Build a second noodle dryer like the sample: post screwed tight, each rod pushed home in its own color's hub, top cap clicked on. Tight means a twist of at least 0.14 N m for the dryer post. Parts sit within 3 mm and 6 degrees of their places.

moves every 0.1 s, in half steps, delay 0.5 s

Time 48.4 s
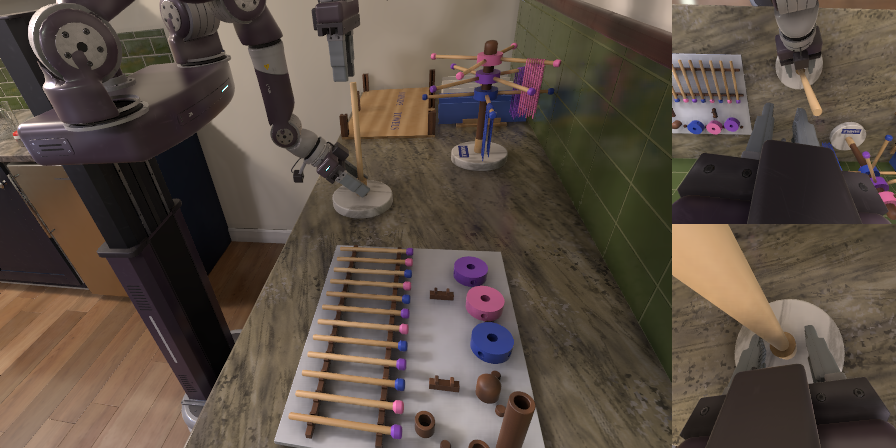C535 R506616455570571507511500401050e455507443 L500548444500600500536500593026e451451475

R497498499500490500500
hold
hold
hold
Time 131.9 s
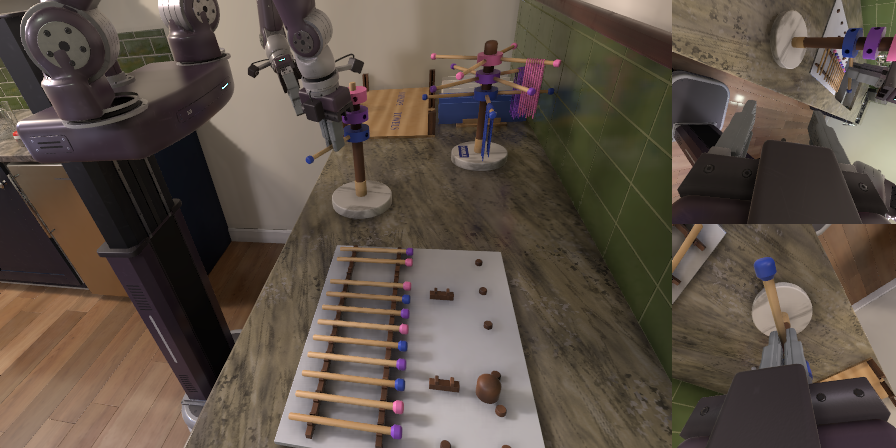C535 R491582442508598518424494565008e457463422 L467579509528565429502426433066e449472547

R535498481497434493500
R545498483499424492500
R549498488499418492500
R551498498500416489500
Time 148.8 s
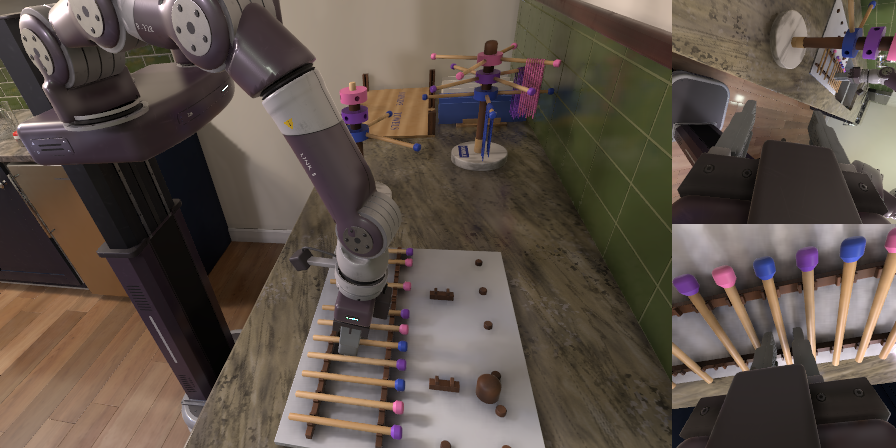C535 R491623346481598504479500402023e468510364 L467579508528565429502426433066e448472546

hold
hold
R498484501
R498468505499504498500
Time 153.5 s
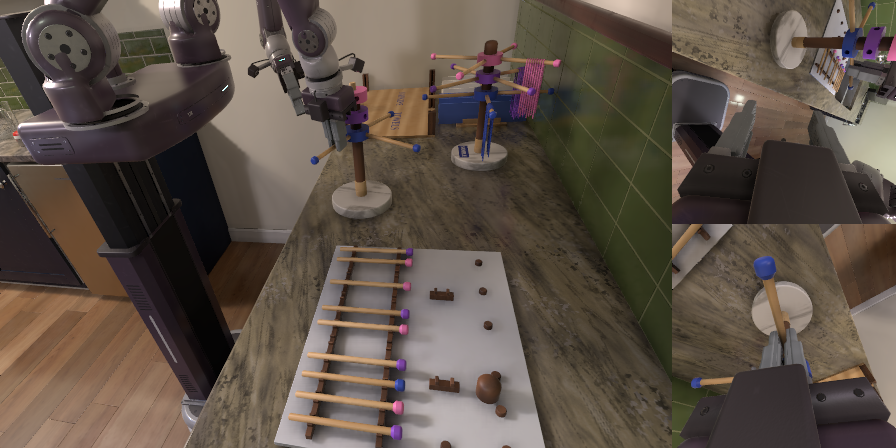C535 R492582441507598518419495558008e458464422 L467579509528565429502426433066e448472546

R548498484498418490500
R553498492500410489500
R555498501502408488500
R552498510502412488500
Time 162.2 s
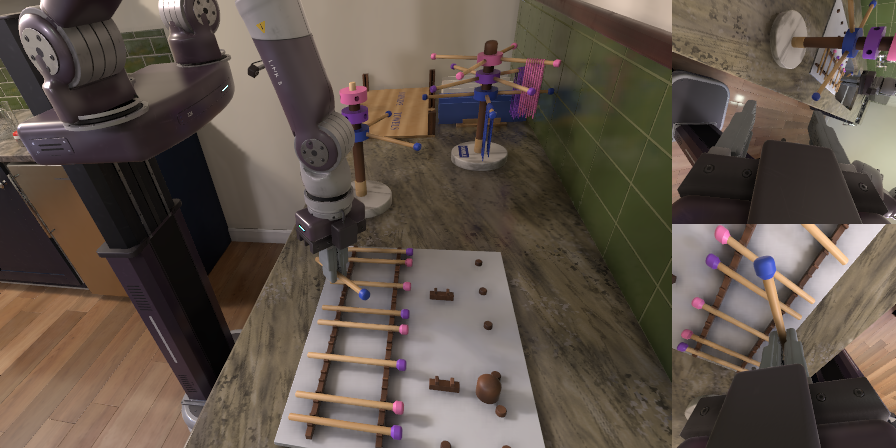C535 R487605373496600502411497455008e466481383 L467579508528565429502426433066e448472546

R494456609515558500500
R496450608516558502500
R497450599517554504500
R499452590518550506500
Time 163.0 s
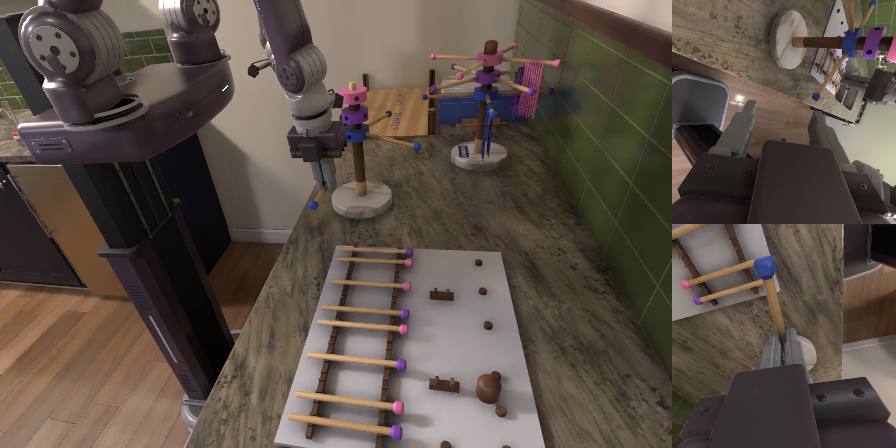C535 R486589420507599512408502539008e458466412 L467579509528565429502426433066e448472546

R505496507
hold
hold
hold
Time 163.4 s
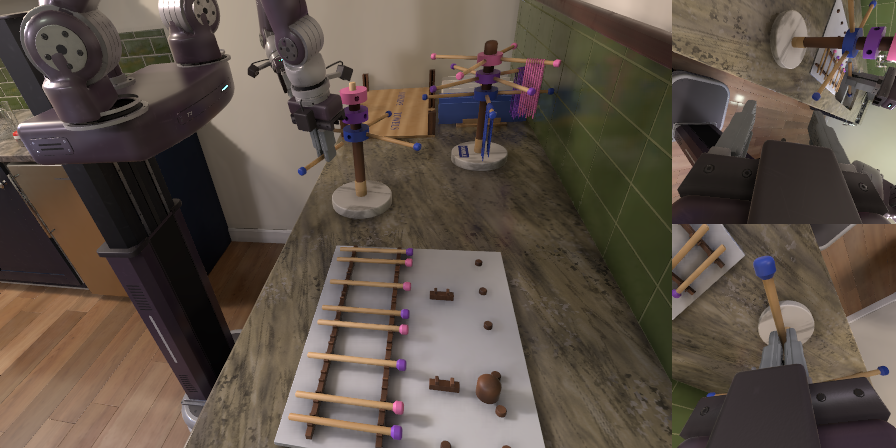C535 R487583435507598518419495559008e457462418 L467579509528565429502426433066e448472546

hold
hold
hold
hold
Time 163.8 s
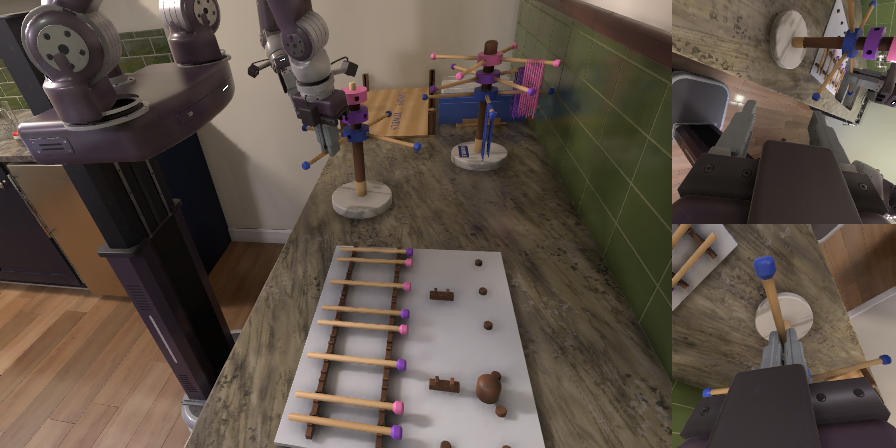C535 R488582436508598518420495560008e457462419 L467579509528565429502426433066e448472546

hold
R500500500
R503500503
R505498507
R505498507
R503498507
R503498507
R503498507
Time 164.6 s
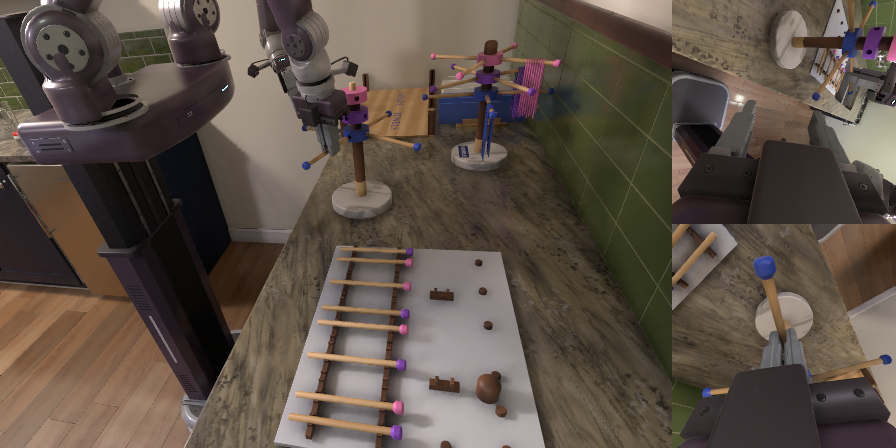C535 R489582437507598518420495560008e457463419 L467579509528565429502426433066e448472546

R505498507
R506498508
R506498508
R503498507
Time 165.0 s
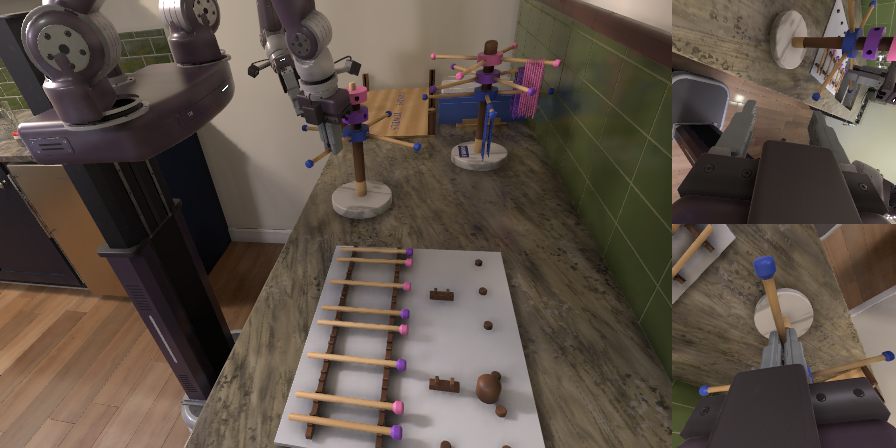C535 R491582439508598518420495560008e458463420 L468579509528565429502426433066e448472546

hold
hold
R499498498500498500500
R501498497499494498500
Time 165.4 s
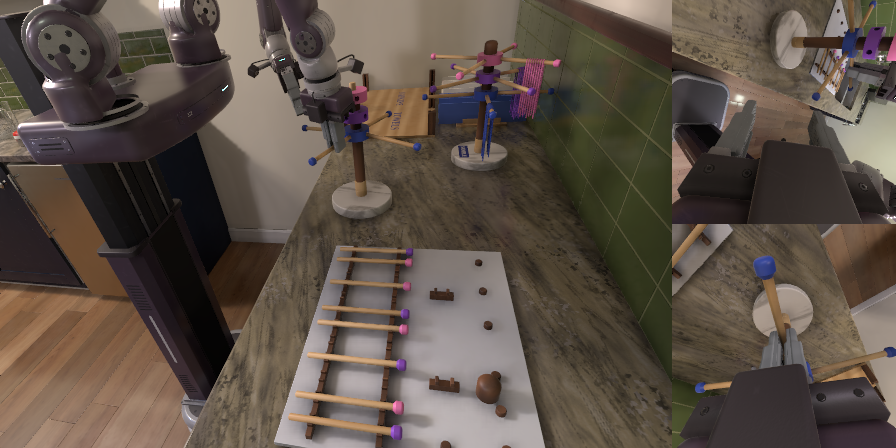C535 R492582441507598518420495560008e458464421 L468579509528565429502426433066e448472546

R502500495498492496500
R502500495498490494500
R502498495499490492500
R503500497501492493500
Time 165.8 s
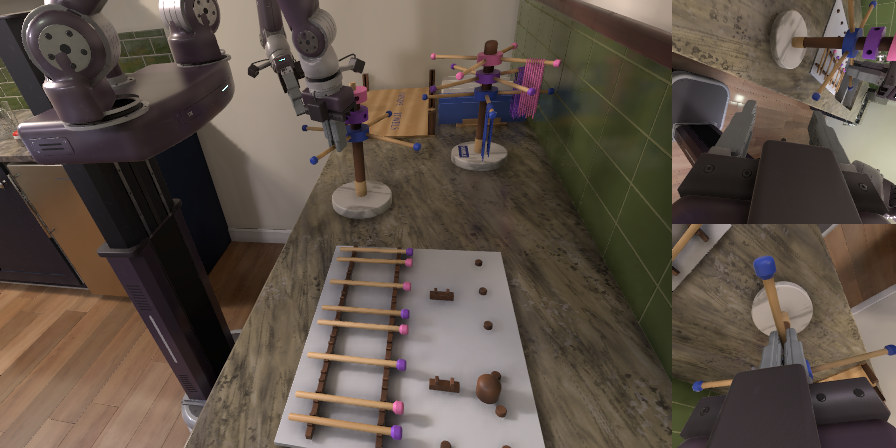C535 R492582441507598518420495559008e458464422 L467579509528565429502426433066e448472546

R501502497504496494500
hold
hold
hold
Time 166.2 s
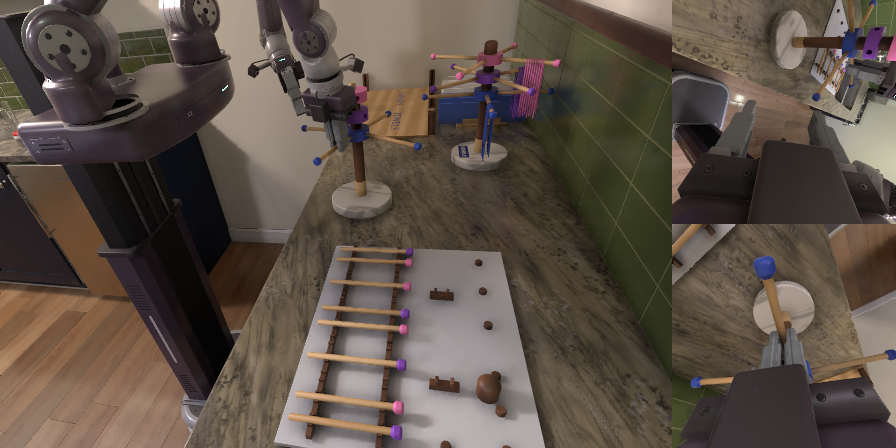C535 R493582441510598518415499553008e458464422 L468579509528565429502426433066e448472546

hold
R499498498
R500498500
hold
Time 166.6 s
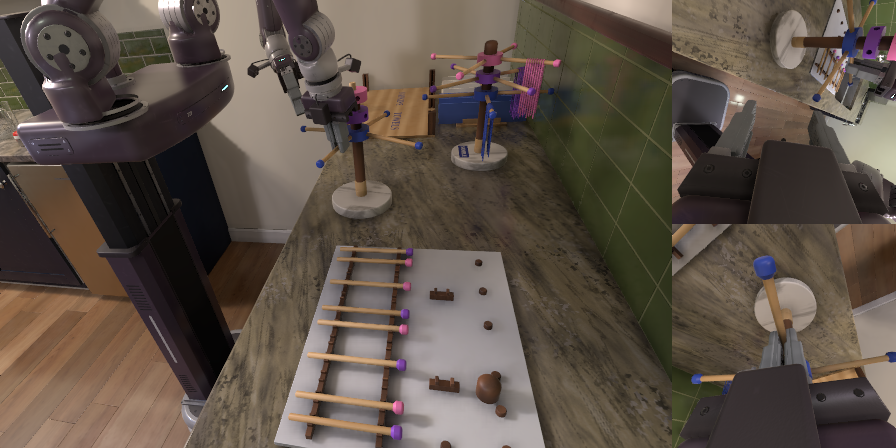C535 R494583440512597519415500552008e458464421 L467579509528565429502426433066e448472546

R500498500500500500515
hold
hold
hold
R497496497
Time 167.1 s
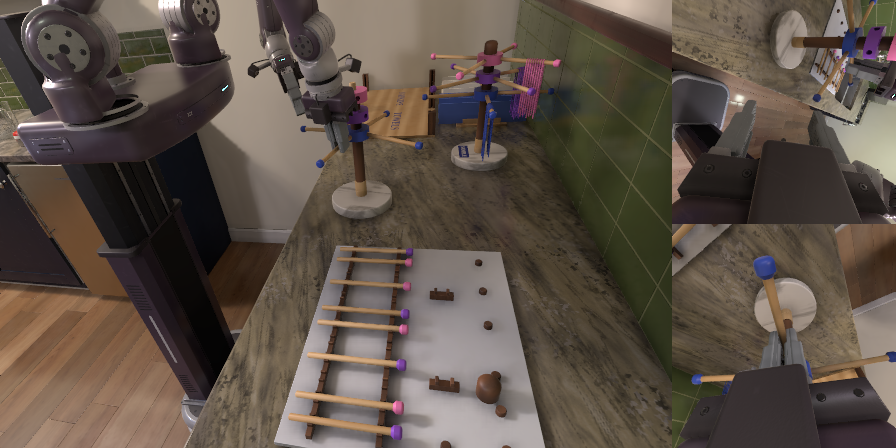C535 R494583440512597519415500552008e458464421 L467579509528565429502426433066e448472546

R496484495
R499470492499496498500
R503460472497486499500
R507458449495474498500
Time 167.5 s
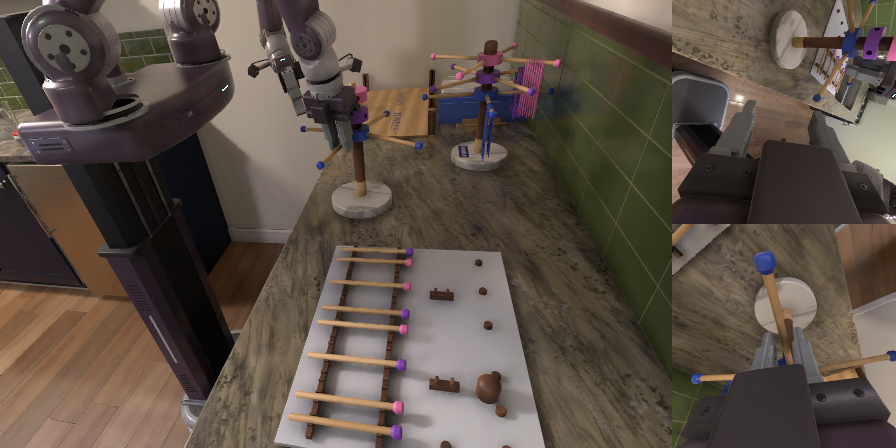C535 R494583441512597519414500552023e458464421 L468579509528565429502426433066e448472546

R515472418490460498500
R520490394488448498500
R523500381489440500500
R523504381491436499500
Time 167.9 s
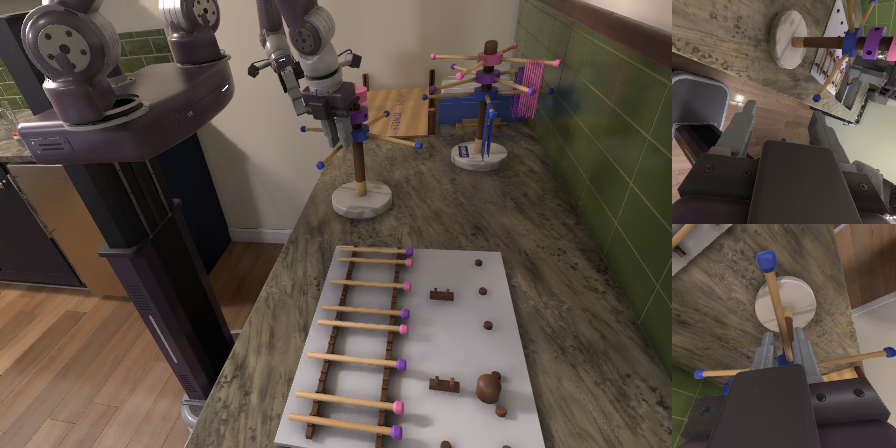C535 R494579440512597519413501550023e456460419 L467579509528565429502426433066e448472546

R518516394493432499500
R512532412496426500500
R507550436498422501500
R505566456500418500500
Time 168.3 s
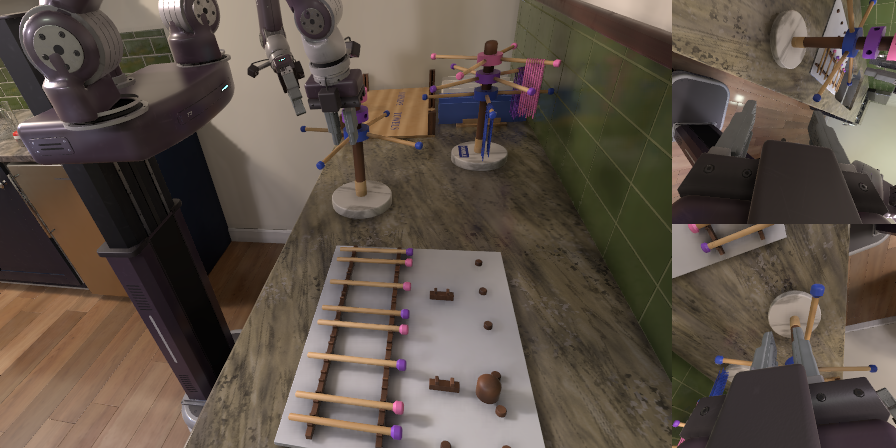C535 R498574422508598516402504520023e457459407 L467579509528565429502426433066e448472546

R500584480502414499500
R497598497504412500500
R496600506506414499500
R494596507508420499500
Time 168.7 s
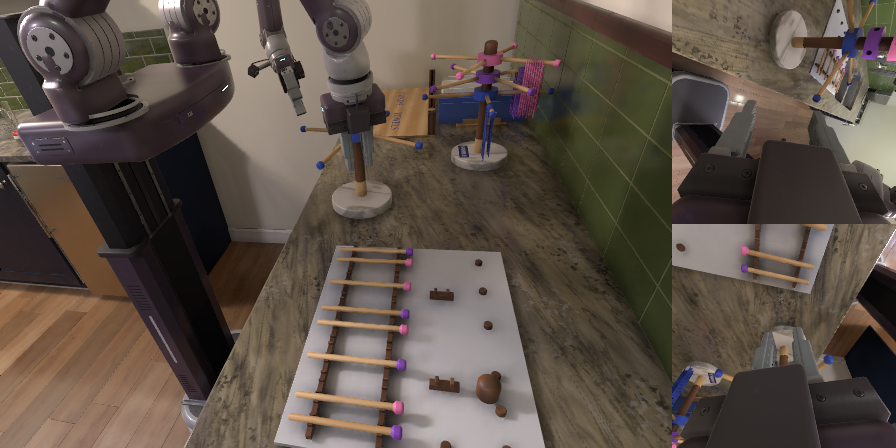C535 R502579401500599515405504469023e463467397 L467579509528565429502426433066e448472546

R493574505508438499500
R493548505506460498500
R494522502504480498500
hold
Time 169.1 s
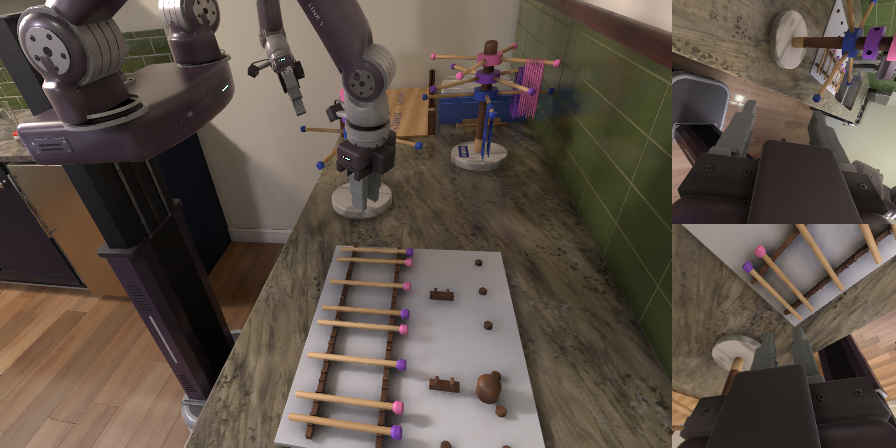C535 R503597398489598515442506419023e473485395 L468579509528565429502426433066e448472546

R497500499
hold
R499502498
R500516500
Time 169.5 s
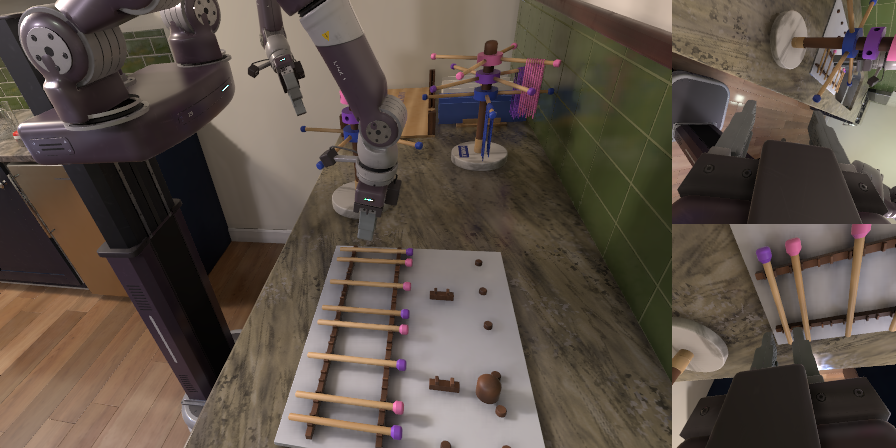C535 R502611399484598514478510403023e476495396 L468579509528565429502426433066e448472546

R501530502
R499542503
R499546503
R499538503
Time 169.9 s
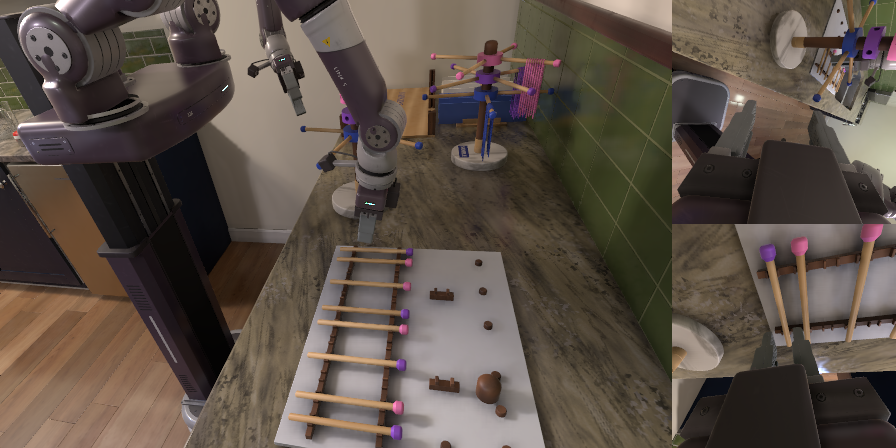C535 R502611399484598514479511403023e476496395 L467579509528565429502426433066e448472546

R501524502
hold
R497500499
hold
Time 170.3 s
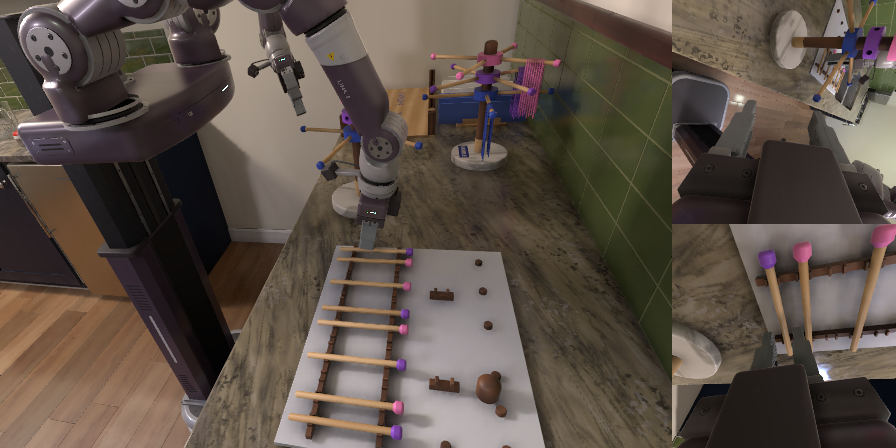C535 R503618400483598514479511403023e478504396 L467579509528565429502426433066e448472546

hold
hold
R497500499500500500477
hold
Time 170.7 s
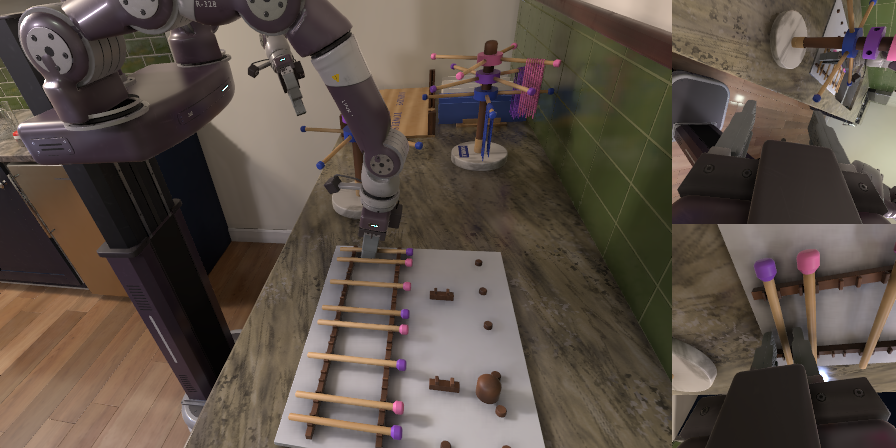C535 R503623400483598514479511403023e478507396 L468579509528565429502426433066e448472546

hold
hold
hold
hold
R497482499
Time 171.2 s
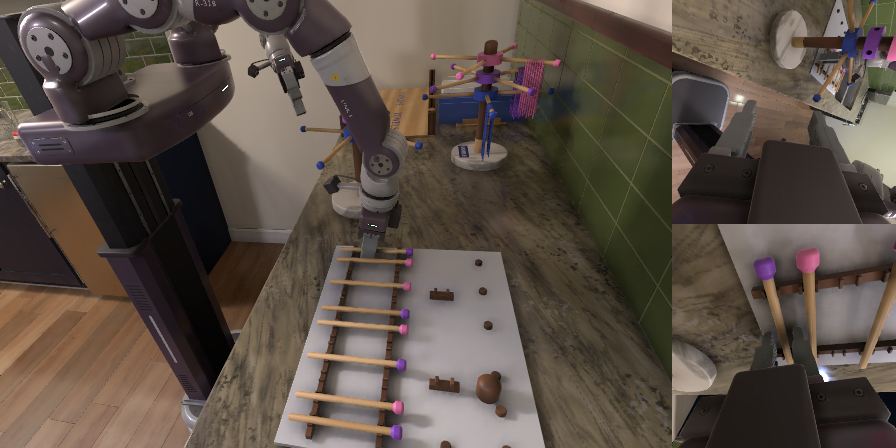C535 R503623400483598514479511403008e478507396 L467579509528565429502426433066e448472546

R497462497499504498500
R491438495496520500500
R482422493494538501500
R474412489492558501500
R467408488492574501500
R464404487492582501500
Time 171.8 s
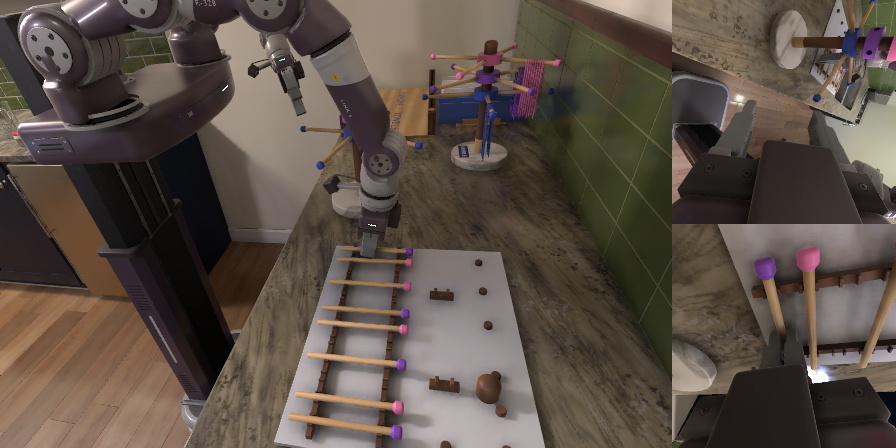C535 R503621400484598514478511403008e478503396 L468579509528565429502426433066e448472546

R464406487493584503500
R465406489494586502500
R466410493496584502500
R468422507498580501500
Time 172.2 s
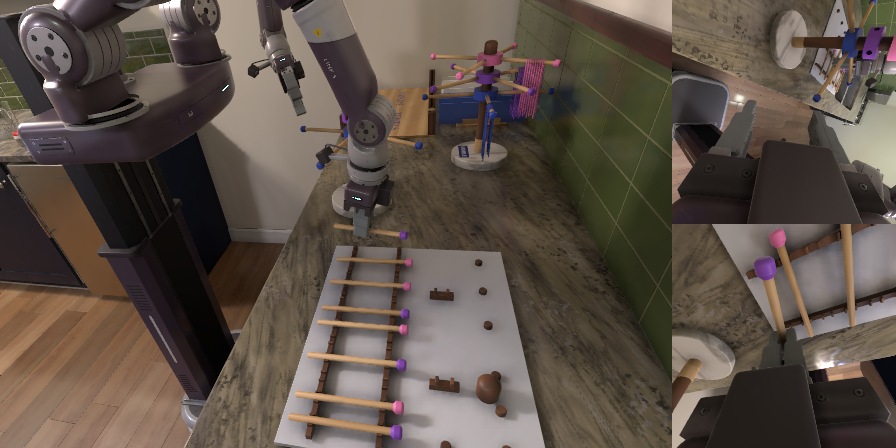C535 R499604399490599513448506415008e472484395 L467579509528565429502426433066e448472546

R471436523498578501500
R476452545500574500500
R480466565504568498500
R485482587506560499500
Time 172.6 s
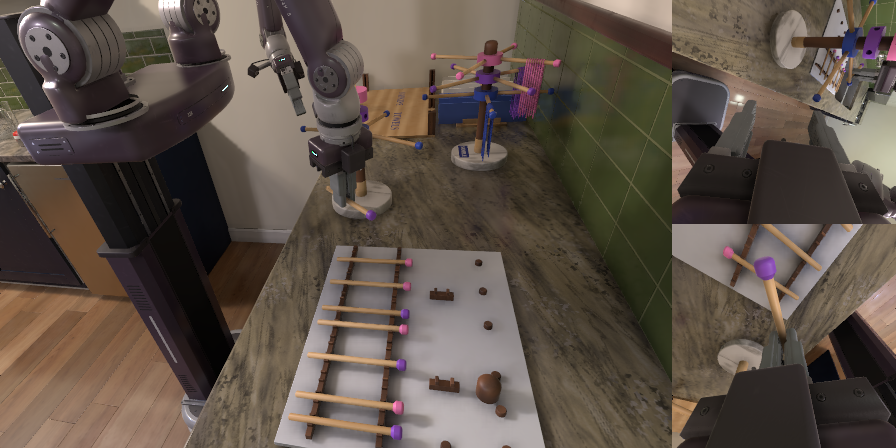C535 R492585397498599513408503461008e459464395 L467579509528565429502426433066e448472546

R489494601508556499500
R493500605511550500500
R498502601511544500500
R505502583509532501500
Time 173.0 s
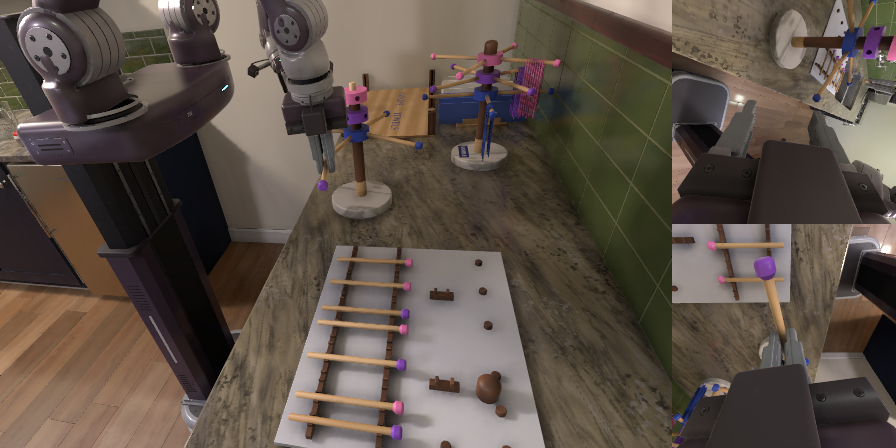C535 R486572404505599511401503516008e449454402 L467579508528565429502426433066e448472546

R512500563508520499500
R512498538506510498500
R511498519
hold
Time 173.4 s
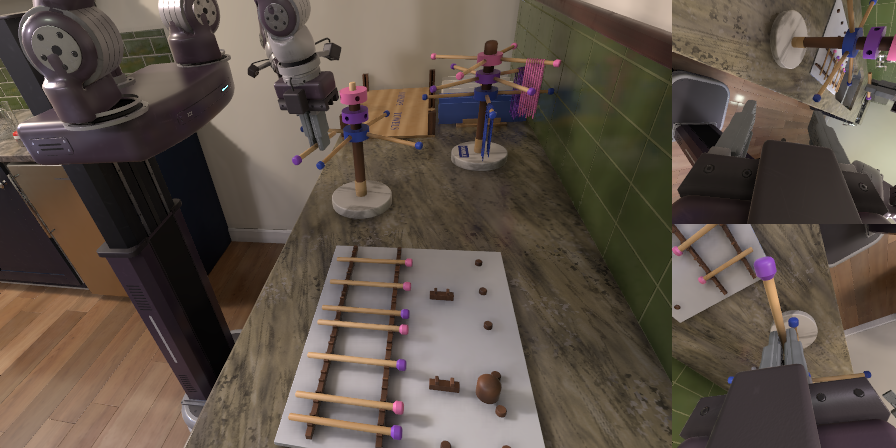C535 R485572425510599512415502553008e448453414 L467579509528565429502426433066e448472546

R501498502
R497498499500500500500
hold
hold
